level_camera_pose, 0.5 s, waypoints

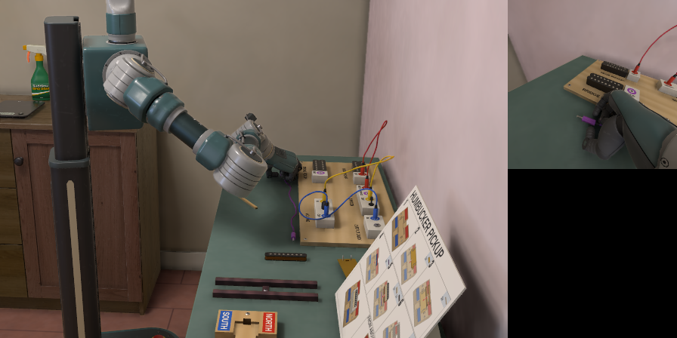R 97 715 1913, 0 88 47, 99 -6 11, 12, tips 17 28 106, 18 66 108, 6 43 74, -10 40 66, -21 39 59. Base. Camera 713, 1 34 94, 100 -2 0
R524679728500588547599494511012t500500500i500500500m500500500r500500500l500500500 B500500500

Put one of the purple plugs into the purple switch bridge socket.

R524679728500588547599494511003t500504501i501492500l499500500
